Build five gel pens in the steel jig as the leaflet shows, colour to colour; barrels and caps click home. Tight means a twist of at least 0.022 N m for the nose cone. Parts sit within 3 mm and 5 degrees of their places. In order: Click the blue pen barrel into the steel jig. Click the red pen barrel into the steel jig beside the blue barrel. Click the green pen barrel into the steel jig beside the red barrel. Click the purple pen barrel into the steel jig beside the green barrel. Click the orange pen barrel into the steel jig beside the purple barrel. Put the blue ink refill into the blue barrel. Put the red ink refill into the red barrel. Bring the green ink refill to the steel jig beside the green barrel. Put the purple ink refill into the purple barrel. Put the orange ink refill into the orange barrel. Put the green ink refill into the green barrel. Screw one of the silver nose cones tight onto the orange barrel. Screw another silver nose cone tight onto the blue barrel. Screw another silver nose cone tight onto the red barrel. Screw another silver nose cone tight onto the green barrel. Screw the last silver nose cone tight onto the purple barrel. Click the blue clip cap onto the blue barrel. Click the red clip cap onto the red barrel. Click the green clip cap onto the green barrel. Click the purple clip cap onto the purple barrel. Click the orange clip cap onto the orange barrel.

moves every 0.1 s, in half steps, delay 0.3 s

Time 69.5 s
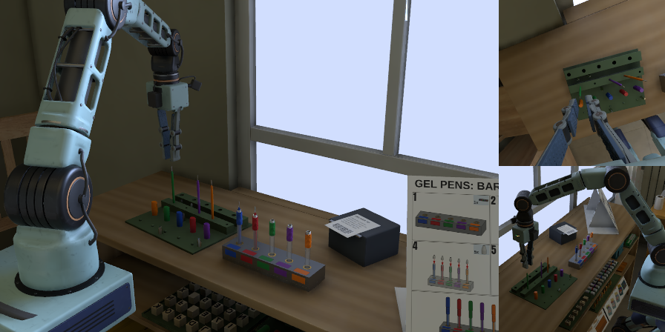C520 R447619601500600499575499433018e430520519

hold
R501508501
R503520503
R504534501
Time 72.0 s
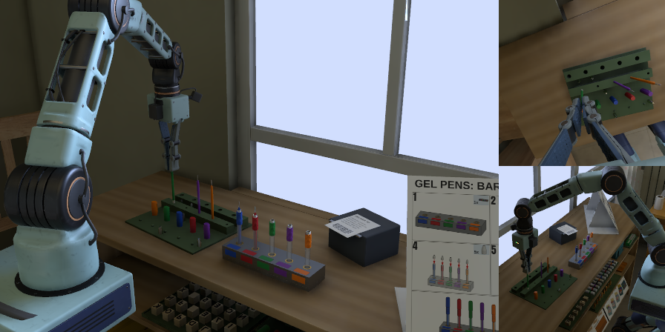C520 R447625601500600500575500433004e431522521

R540408452
R549426442
R559446429
R566470419500498500500
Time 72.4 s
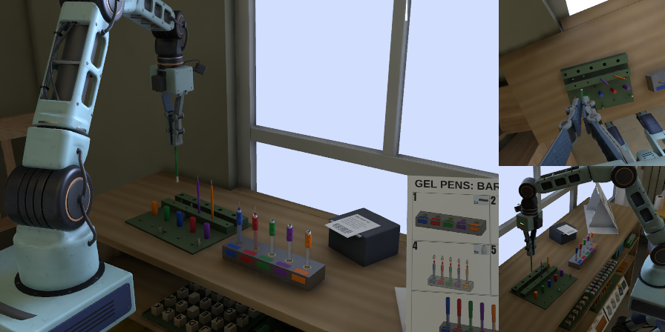C520 R452605595500600501575500433004e431515512

R568488416499496499500
R571496413497496500500
R573496415497496500500
R573494412499496499500
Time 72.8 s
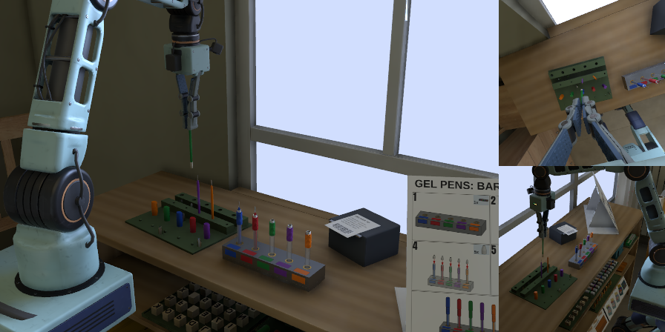C520 R464593581500600501575501434004e431509499

R571494413499496499500
R570496415500496500500
R573498415500496500500
R571498413
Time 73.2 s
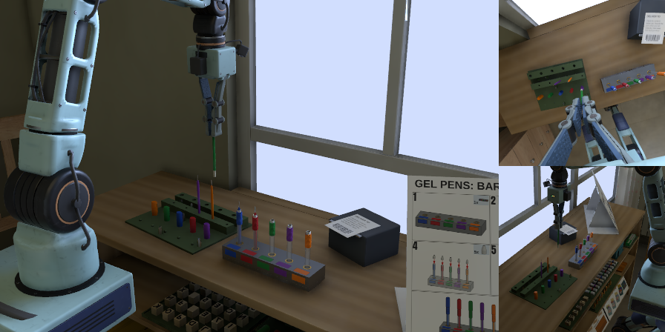C520 R480592562500600500577500436004e432506489

R570500415499498499500
R568500416
R562504423497498500500
R547520442
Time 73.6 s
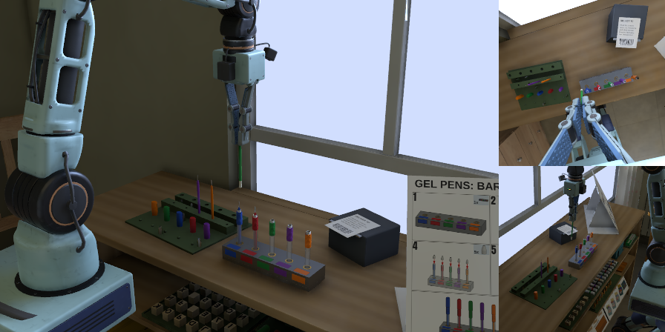C520 R495591543500600501579501438004e433505483

R530536465
R515538484
R504532496
R500518500
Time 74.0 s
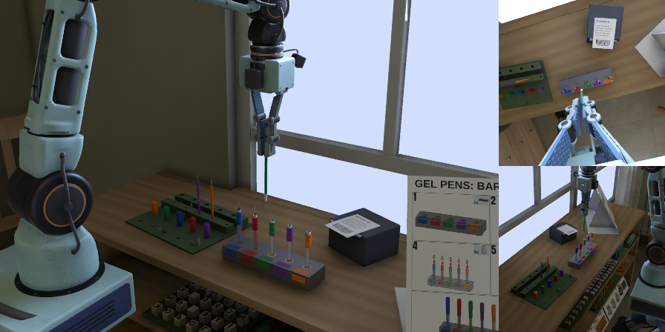C520 R508593527499600500580501439004e436505481

hold
hold
R499504501
R497510500
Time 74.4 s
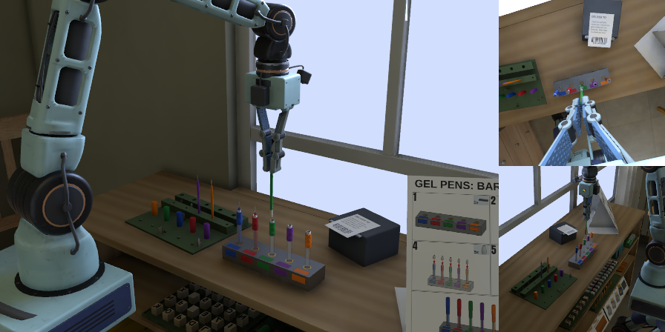C520 R510599525500600500580500439004e437505482

R499516499
R499520499
R500528500
R500546500500500500500
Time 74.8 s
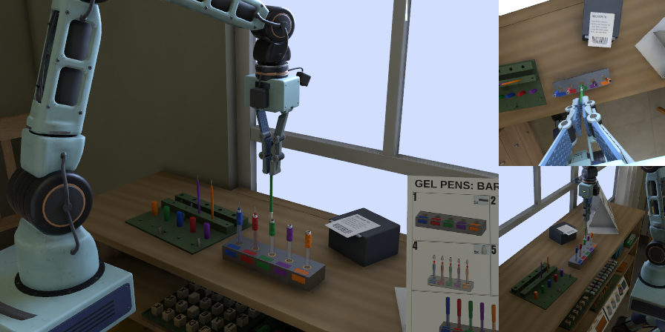C520 R510601525500600500580500439004e437505482

R499570499
R496592496
R496600493
R496602493
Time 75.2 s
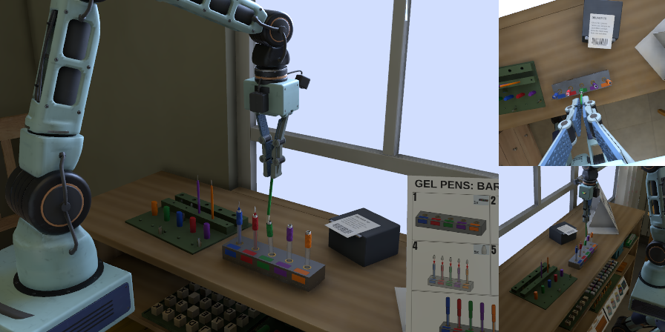C520 R511603525502600502580499439005e438505482

R494600492
R494582492
R490566488
R497536494
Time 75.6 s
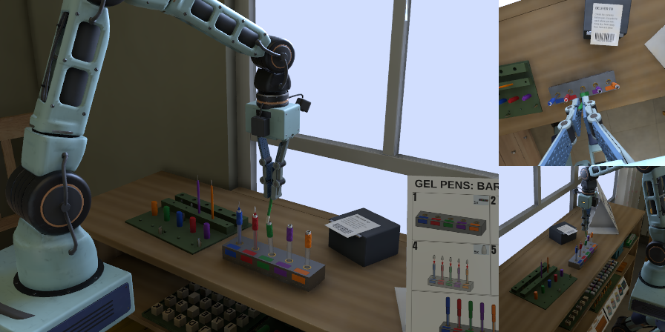C520 R511616526501600502580500439005e442507485

hold
R500500500
hold
hold
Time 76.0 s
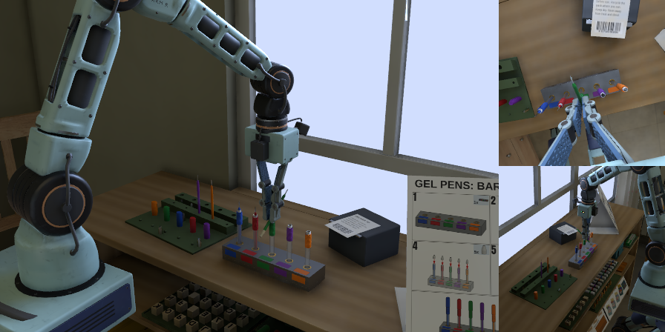C520 R510627524500600500580500439004e445509488

R500500500500500500512
hold
hold
hold
